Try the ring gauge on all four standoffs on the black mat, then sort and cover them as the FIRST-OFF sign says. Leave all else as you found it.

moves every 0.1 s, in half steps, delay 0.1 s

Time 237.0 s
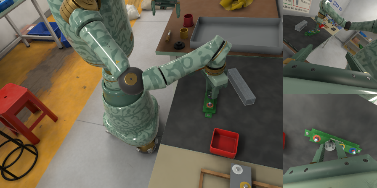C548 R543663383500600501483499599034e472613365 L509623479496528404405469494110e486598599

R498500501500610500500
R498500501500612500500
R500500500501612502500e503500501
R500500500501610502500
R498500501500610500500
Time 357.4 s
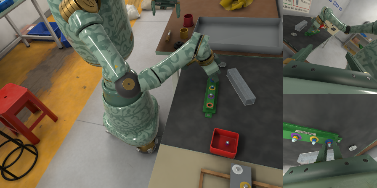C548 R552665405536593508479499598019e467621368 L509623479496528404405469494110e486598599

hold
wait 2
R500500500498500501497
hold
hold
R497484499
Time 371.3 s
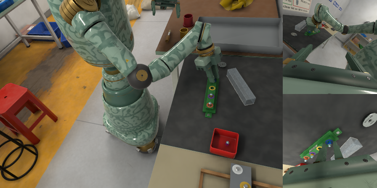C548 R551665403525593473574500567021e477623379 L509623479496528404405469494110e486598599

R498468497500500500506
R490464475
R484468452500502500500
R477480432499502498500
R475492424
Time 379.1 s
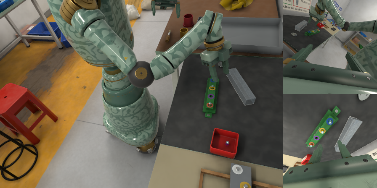C548 R554650392518595476584498554050e481616375 L509623479496528404405469494110e486598599

R547494498512532505500
R547502498510532506506
R546514499510532506500
R544522500509530504500
R537532500506524503500
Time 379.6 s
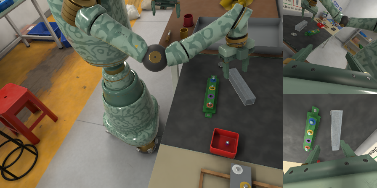C548 R567649391506598484596498526066e494608385 L509623479496528404405469494110e486598599

R528538500504518502500
R517534497501512502500
R508524498
R502514499
hold
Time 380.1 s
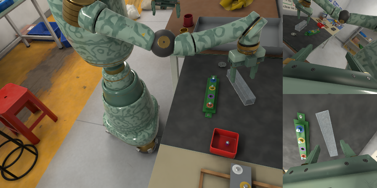C548 R574657391501599487599501511066e501602394 L509623479496528404405469494110e486598599

hold
hold
hold
R499506498
R499514498500498500494
R499522498
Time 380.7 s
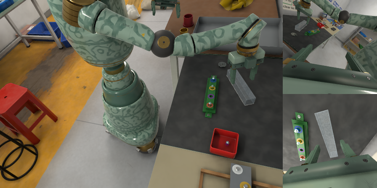C548 R574659391501599486599500512066e501603394 L509623479496528404405469494110e486598599

R499526498500500500489
R498526501
R498522501499500498496
R500516500
R500508500
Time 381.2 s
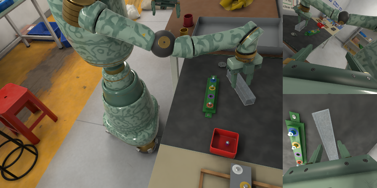C548 R574666391502599486599500512048e501604395 L509623479496528404405469494110e486598599

hold
hold
R500500500
R500500500500500500496
hold
hold
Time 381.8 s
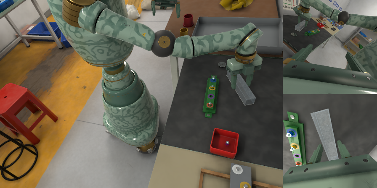C548 R574667391502599486599500512048e501604396 L509623479496528404405469494110e486598599

hold
R497498499500500500487
hold
hold
R500500500
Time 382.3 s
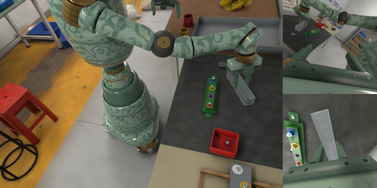C548 R574666391502599486599500512035e500604396 L509623479496528404405469494110e486598599

R500500500500500500496
hold
hold
R500482500
R500464500
R497444499500502500500
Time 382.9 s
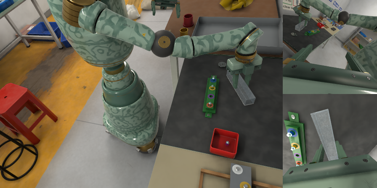C548 R574665391502599486599500512035e501604395 L509623479496528404405469494110e486598599

R490434499501504502500
R466442494501514502500
R439458491500524500500
R426476488500530500500
R425488486501532502500
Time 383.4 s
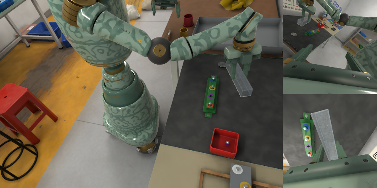C548 R567651390501599486600499503035e495608388 L510623479496528404405469494110e486598599

R426498488502532503500e453512439
R428506491502530503500e452500433
R435516491502526503500
R448520493501522502500
R467520496501514502500
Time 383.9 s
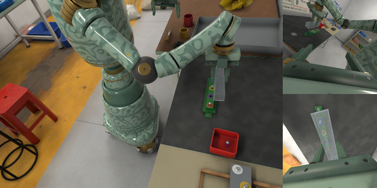C548 R549651387497599487597499476035e483612373 L509623479496528404405469494110e486598599

R483518498501506502500
R493510500
hold
R500500500
hold
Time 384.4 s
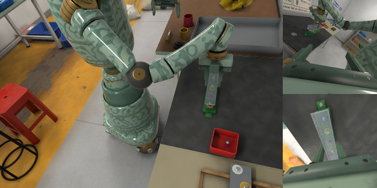C548 R544655386496599487595500469035e479614371 L509623479496528404405469494110e486598599

hold
hold
R500502500498500501500
R499508498
R499514498
R498518501
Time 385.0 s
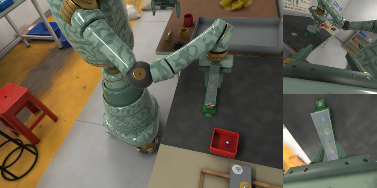C548 R544656386495599487595501469035e479614371 L509623479496528404405469494110e486598599

R498520501
R500518500
R500514500
R498508501
R500504500
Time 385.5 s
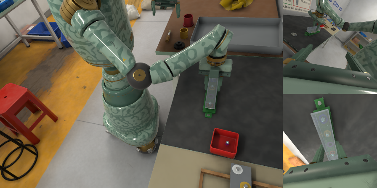C548 R544660386495599487595501469035e478617373 L509623479496528404405469494110e486598599

R500500500
hold
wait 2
R500504500501502502500
R500508500
R500508500
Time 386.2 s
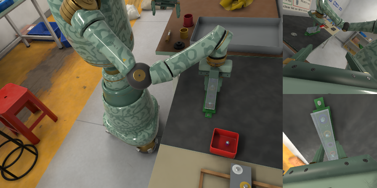C548 R544661386495599487595501469035e478617373 L509623479496528404405469494110e486598599

R499508498
R499510498
R500510500
R500510500
R500510500
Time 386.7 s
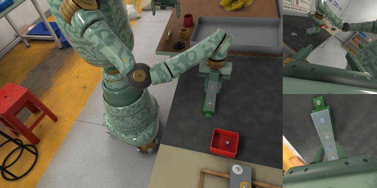C548 R544664386494599487595502469035e478618374 L509623479496528404405469494110e486598599

R499514498
R499516498
R502500499500500500500
hold
R502500499
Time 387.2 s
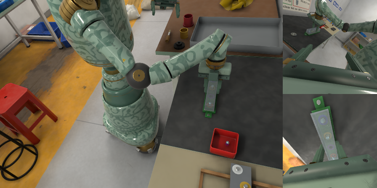C548 R544665387495599487595501469035e477618374 L509623479496528404405469494110e486598599

hold
hold
hold
R500500500
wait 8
R500500500500500500529
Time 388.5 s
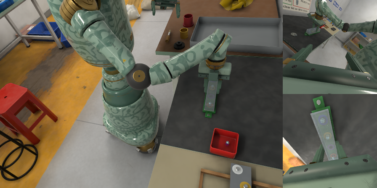C548 R544665387495599487595501469035e477618374 L509623479496528404405469494110e486598599

hold
hold
hold
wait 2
R500482500501500502500
R499460498
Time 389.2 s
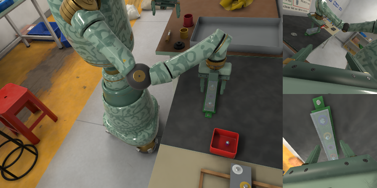C548 R544665387495599487595501469064e477618374 L509623479496528404405469494110e486598599

R496440498
R491428501e509452464
R476422507e503436450
R460422511e494424441
R456436512e490434450
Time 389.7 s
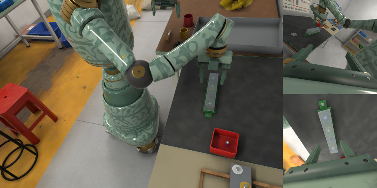C548 R542649387495599487595501469064e479608366 L509623479496528404405469494110e486598599

R459452510
R468470509
R478482506
R488492503
R496496500501500502500
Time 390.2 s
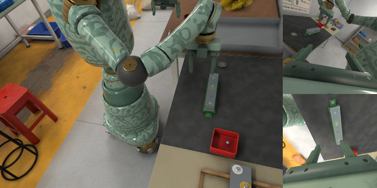C548 R533637389495599487595501469064e476597357 L509623479496528404405469494110e486598599

hold
hold
hold
hold
hold
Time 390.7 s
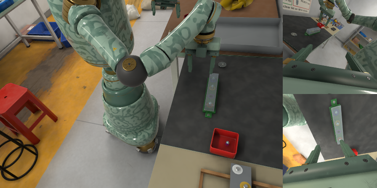C548 R532637389494599487595502469064e476596357 L509623479496528404405469494110e486598599

hold
hold
hold
hold
hold
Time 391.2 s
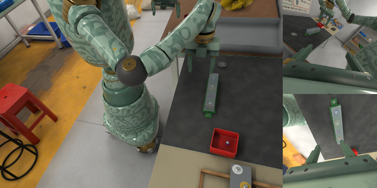C548 R532637389494599487595502469064e476596357 L509623479496528404405469494110e486598599

done
